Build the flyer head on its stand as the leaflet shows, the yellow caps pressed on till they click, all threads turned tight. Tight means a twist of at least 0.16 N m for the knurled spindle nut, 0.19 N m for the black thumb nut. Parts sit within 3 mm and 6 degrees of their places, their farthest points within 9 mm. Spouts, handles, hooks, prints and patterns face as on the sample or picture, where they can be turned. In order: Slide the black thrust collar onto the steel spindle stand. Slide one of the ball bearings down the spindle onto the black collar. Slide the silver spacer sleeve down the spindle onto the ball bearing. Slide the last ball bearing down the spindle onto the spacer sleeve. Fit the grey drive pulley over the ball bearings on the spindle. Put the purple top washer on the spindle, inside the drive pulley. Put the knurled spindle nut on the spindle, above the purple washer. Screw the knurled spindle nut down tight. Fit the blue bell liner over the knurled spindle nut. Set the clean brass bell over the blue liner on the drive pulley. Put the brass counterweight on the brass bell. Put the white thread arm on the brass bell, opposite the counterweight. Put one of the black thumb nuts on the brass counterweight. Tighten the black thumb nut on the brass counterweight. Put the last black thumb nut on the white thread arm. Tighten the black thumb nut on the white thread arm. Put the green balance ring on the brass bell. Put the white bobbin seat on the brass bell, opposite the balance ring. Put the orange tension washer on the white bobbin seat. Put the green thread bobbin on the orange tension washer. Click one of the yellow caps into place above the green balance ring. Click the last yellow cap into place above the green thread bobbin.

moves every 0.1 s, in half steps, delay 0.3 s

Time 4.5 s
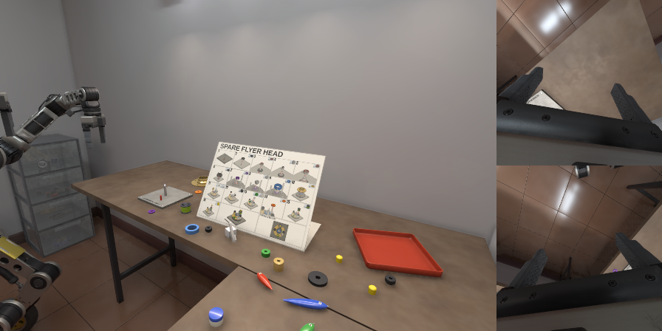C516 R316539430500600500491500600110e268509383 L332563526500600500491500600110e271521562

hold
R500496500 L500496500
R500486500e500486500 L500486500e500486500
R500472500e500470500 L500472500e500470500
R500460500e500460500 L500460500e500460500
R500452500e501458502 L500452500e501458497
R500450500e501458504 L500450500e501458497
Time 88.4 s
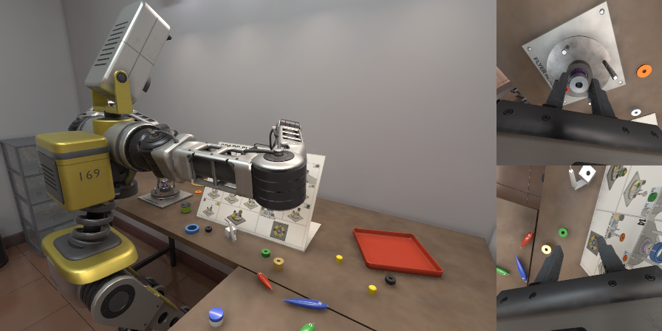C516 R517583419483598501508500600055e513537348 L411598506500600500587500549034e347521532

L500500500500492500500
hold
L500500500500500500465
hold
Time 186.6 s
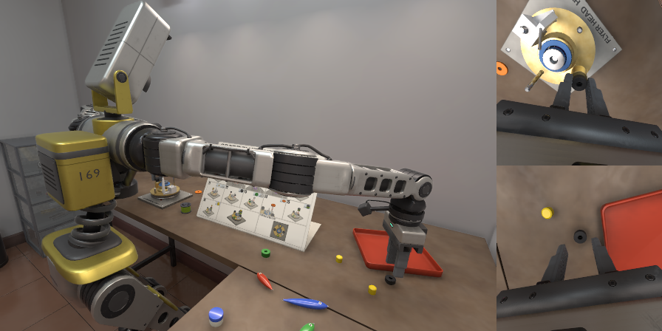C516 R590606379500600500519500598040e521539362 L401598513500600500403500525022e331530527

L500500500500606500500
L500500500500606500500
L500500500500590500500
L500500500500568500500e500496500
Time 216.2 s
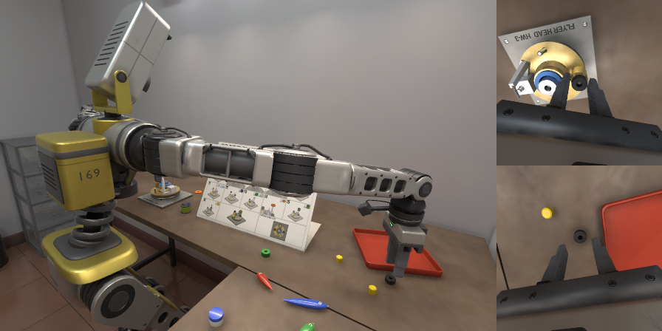C516 R590606379500600500519500598040e521539362 L401599513500600500445500583028e331530527

hold
hold
hold
hold
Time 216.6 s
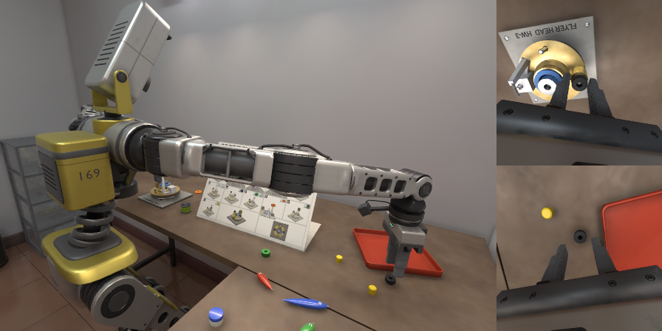C516 R590606379500600500519500598040e521539362 L401599513500600500444500583023e331530527

hold
L500500500500524500500
L500500500500548500500
L500500500500556500500
L500500500500552500500
L500500500500534500500
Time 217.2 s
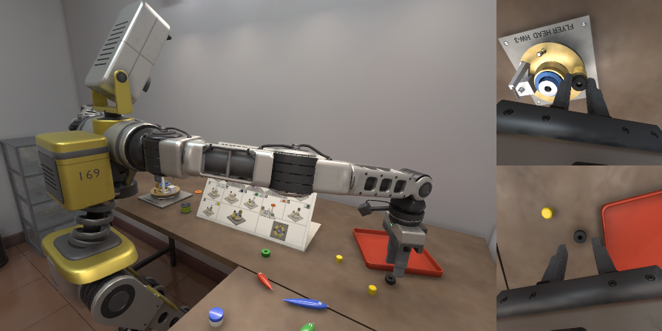C516 R590606379500600500519500598040e521539362 L401599513500600500459500591023e331530527

hold
hold
R498510501 L500500500500502500510
R499522503 L500498500500502500507
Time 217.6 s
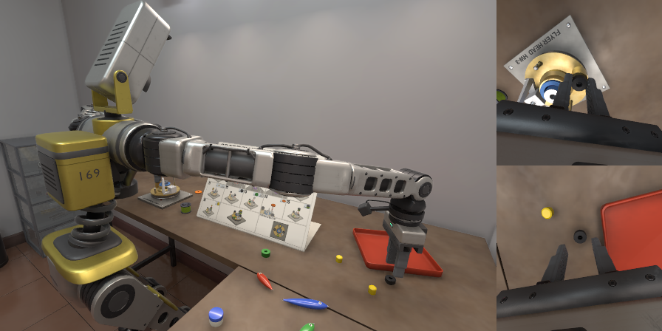C516 R590606379500600500519500598040e521539362 L401599513500600500482500598023e331530527

R499532503 L500488500
R499538503 L499474503
R498532501 L491456511500494500500
R501522502500500500461 L482444527500486500510
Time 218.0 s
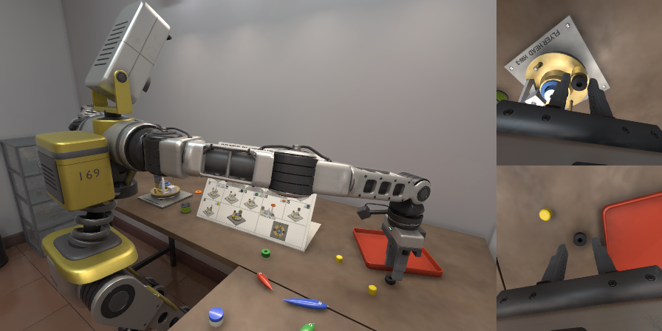C516 R590610380500600500519500598040e521540363 L401598513500600500483500599030e331530527

R500510500 L469456546500476500500
L457478561500468500500
L451490567500464500500
L453494568501464502500
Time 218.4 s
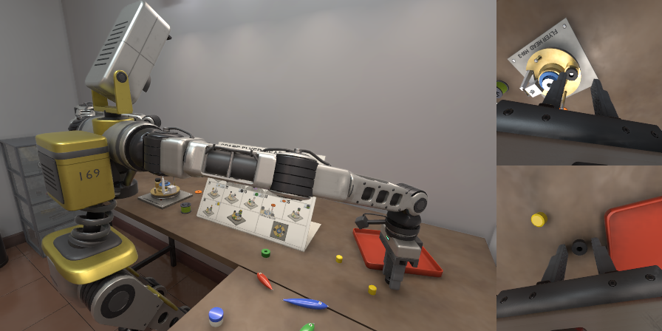C516 R590615380500600500519501598023e522542364 L397588519500600500473500596040e325530523

L453494568501464502500
L453494568500464500500
R500500500 L453494568500466500500
L453494568501466502500
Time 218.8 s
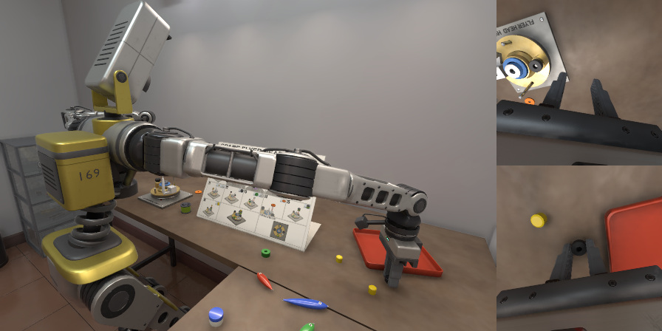C516 R589615380500600499519501598023e522542364 L387586534500600500448500585040e316534517

L453494568501464502500
L453492568503464501500
L453492568502464499500
L453494568500466500500
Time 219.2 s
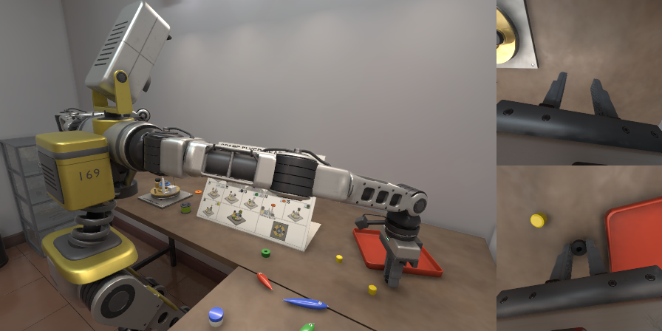C516 R589615380500600500519500598023e522542364 L376585549500600499427501568040e313536514

L455494566501466502500
L459494560503468501500
L469496546502476499500
L481498530500486500500
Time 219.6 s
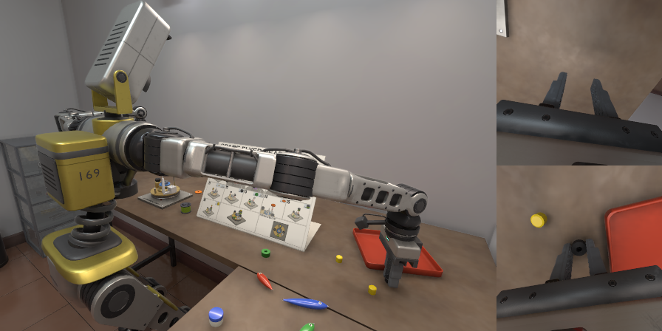C516 R589615380500600499519501598023e522542364 L366583564500600499411500546040e314536515

L490498514501494502500
hold
hold
R500488500
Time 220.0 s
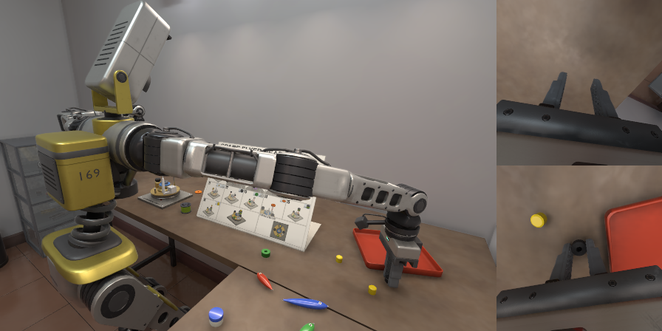C516 R589615380500600499519501598023e522542364 L361583572500600500406500535040e315535516

R497472503500498500500
R482454515500492500500
R463444527500484500500
R443450543500474500500
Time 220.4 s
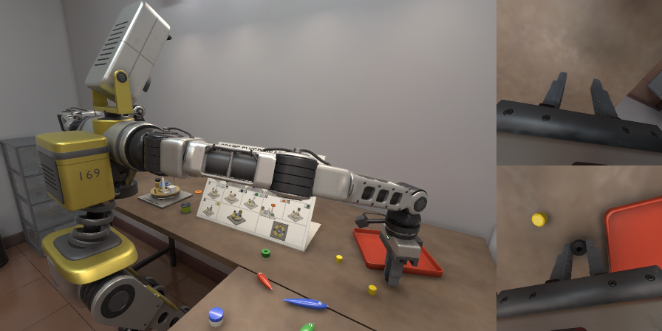C516 R589612380500600499518500598023e521541363 L361583571500600500406500535040e315535516

R426464557501468502500
R420472563501464502500
R418472564501464502500
R418472564501464502500
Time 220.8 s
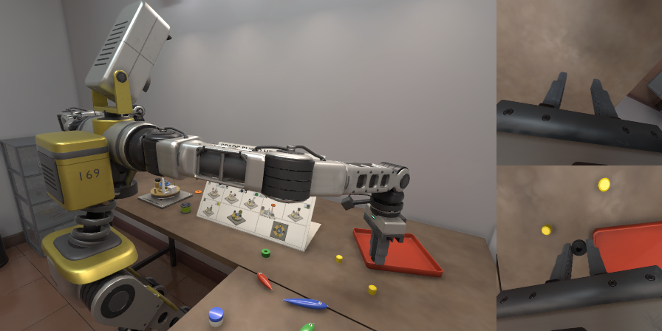C516 R578602389500600500501500600023e516538353 L361583571500600500406500535040e315535516

R418472564501464502500
R418472564501464502500
R418472564501464502500
R418474564501464502500
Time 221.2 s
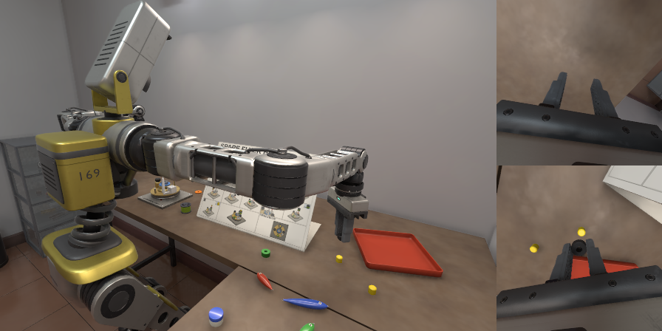C516 R560596403501600500473501596023e513538348 L361583571500600500406500535040e315535516

R417474562499464503500
R418472564501462502500
R420472563500464500500
R419472561500464500500
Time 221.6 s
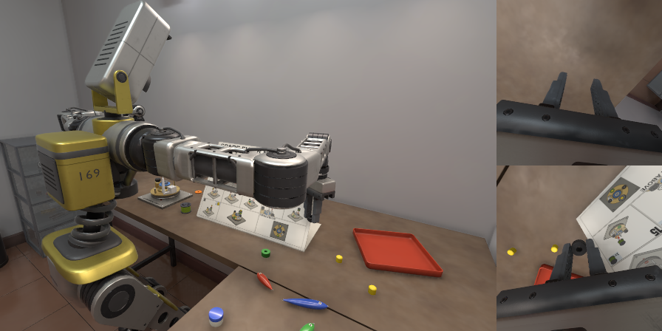C516 R542589416501600499448501586023e514537350 L361583571500600500406500535040e315535516

R420472563501464502500e525482549 Le500502500
R420472563501464502500
R420470563500464500500
R419472561501464502500
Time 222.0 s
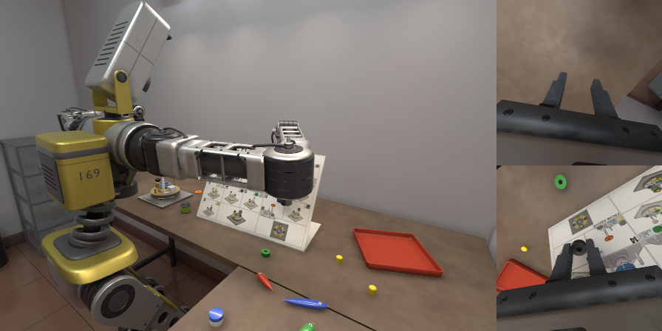C516 R524583430501600500427501568023e519535359 L361583571500600500406500535040e315535516

R419472561501464502500
R419472561500464500500e517470587
R420472563500466500500e510466594
R420474563501466502500e503470596
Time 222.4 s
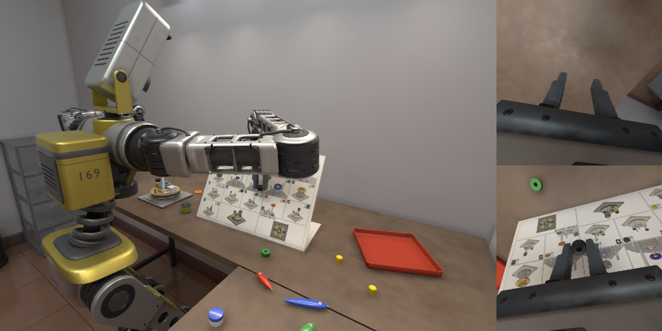C516 R506577444501600500411501545023e525531375 L361583571500600500406500535040e315535516

R419478561501464502500e495474599
R419482559500464500500e489476599
R419488559500464500500e481482601
R418496557501464502500e474486598
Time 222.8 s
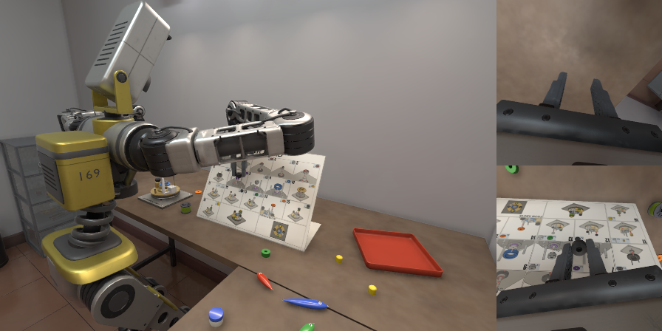C516 R488571457501600500402501519023e525524396 L361583571500600500406499535040e315535516

R415502556501464502500e467490596
R415508554503464501500e460496594
R415514554502464499500e455502591
R414522552500466500500e449504587
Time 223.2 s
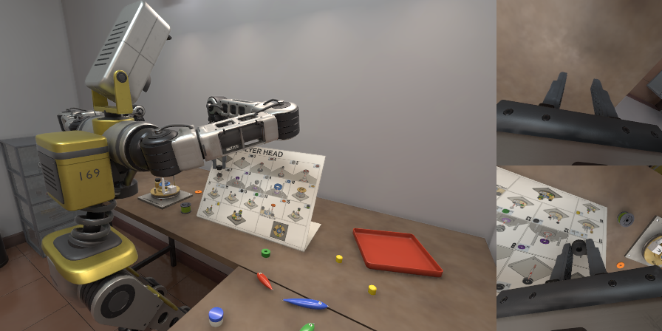C516 R470570470500600499400500492023e520520419 L361583571500600500406499535040e315535516

R414528550501466502500e442508583
R414530550501464502500
R414530550502464499500
R414530550502464499500
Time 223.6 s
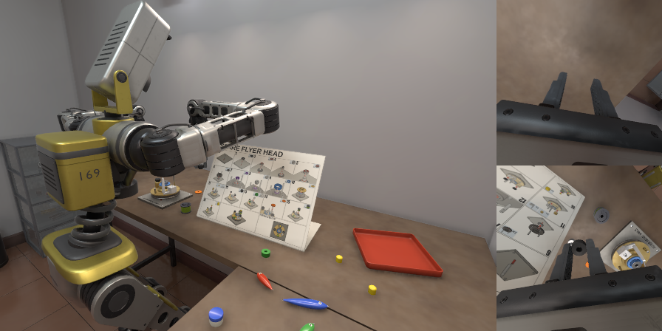C516 R451574482501600500406500465023e508521438 L361583571500600500406500535040e315535516

R414530550501464502500
R420530546501468502500
R431528540502472499500
R454526526502482499500
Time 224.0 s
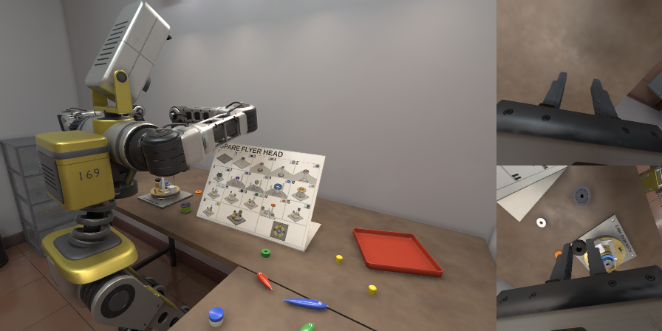C516 R431581493500600500419500441023e492525454 L361583571500600500406500535040e315535516

R479522513501492502500
R495514504501496502500
hold
hold
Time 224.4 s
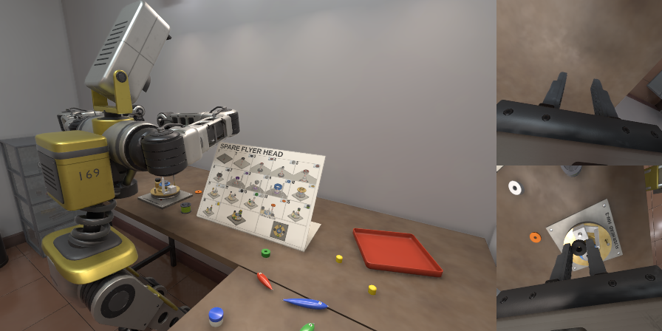C516 R421587499500600500429500430023e481529460 L361583571500600500406500535040e315535516

hold
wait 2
R502508499
R502518499
R501530502
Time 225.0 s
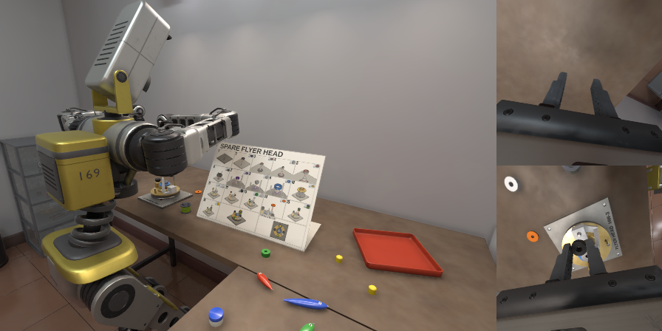C516 R421587499500600500429500429023e481529460 L361583571500600500406500535040e315535516

R501538502
R500534500
R500524500
R499516498
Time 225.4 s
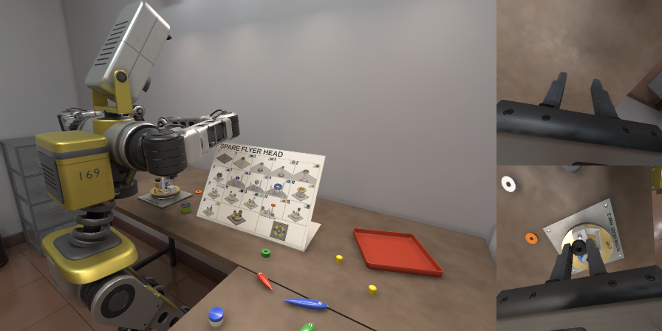C516 R421592499500600500429500429023e482532460 L361583571500600500406500535040e315535516

R500512500
R500508500
hold
hold
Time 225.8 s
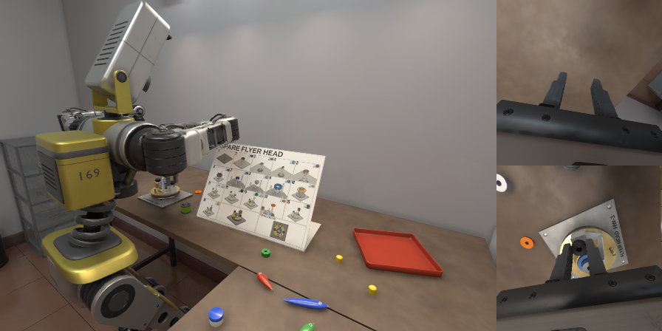C516 R421597499500600500429500429023e481534460 L361583571500600500406500535040e315535516

R502500499500528500500
R502500499500558500500
R502500499499582498500
R502500499499598498500
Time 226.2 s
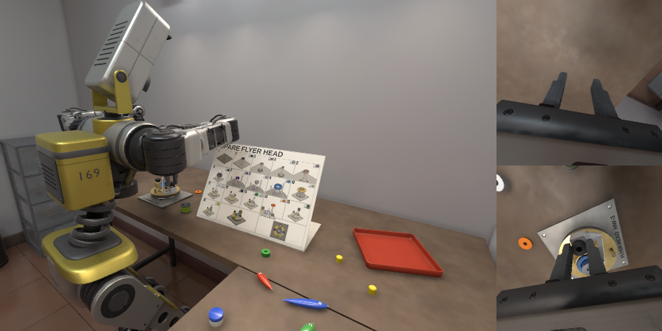C516 R421598499500600500428500431023e481535460 L361583571500600500406500535040e315535516

R502500499500606500500
R502500499500608500500
R502500499500608500500
R502500499500606500500e496490501
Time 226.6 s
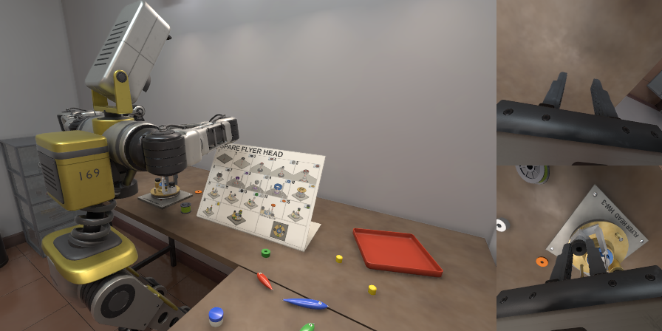C516 R421598499500600500401500489023e481534460 L361583571500600500406500535040e315535516

R502500499500606500500
R502500499500608500500
R502500499500608500500
R502500499500606500500
